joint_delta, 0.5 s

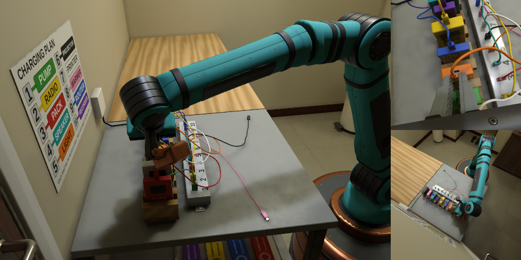R joints -16 20 79 -35 91 -71, 832 94 953, 1 -59 -81, -100 -1 0, 11. Base. Camera 774 773 1399, -6 -85 -53, -99 10 -4

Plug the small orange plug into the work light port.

R507497507499493497489 B500500500
